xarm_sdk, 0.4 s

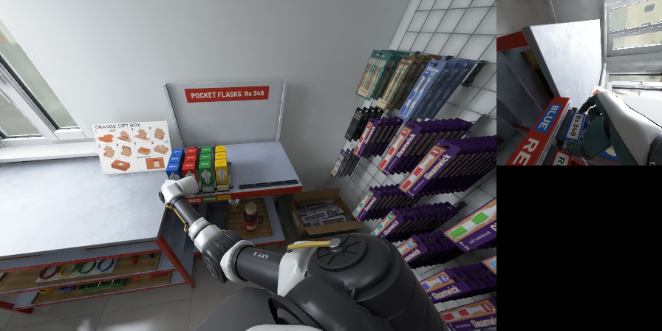R 702 -133 40, 57 -37 -73, 54 84 0, 35, tips 14 12 124, 15 81 125, 6 44 67, -10 42 59, -21 40 54. Base. Head -40 40. Camera 60 -57 674, 58 -49 -65, -64 -77 0
arm.set_servo_cartesian([702.1, -133.0, 40.3, -179.7, 43.0, 147.8])
arm.set_gripper_position(312)
arm.move_thumb(13.8, 12.3, 124.0)
arm.move_index(15.2, 81.4, 124.9)
arm.move_middle(6.1, 43.8, 66.5)
arm.move_ring(-10.1, 41.6, 59.0)
arm.move_little(-21.3, 40.1, 53.9)
base.move(0.0, 0.0, 0.0)
head.move(-40.0, 40.2)

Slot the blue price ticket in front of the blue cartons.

arm.set_servo_cartesian([702.2, -132.9, 36.2, -180.5, 42.4, 146.7])
arm.set_gripper_position(314)
arm.move_thumb(13.8, 11.3, 124.0)
arm.move_index(15.2, 82.6, 124.9)
arm.move_middle(6.1, 43.8, 66.4)
arm.move_ring(-10.5, 41.1, 59.6)
arm.move_little(-20.8, 40.1, 53.9)
base.move(0.1, -0.1, 0.0)
head.move(-39.8, 40.1)
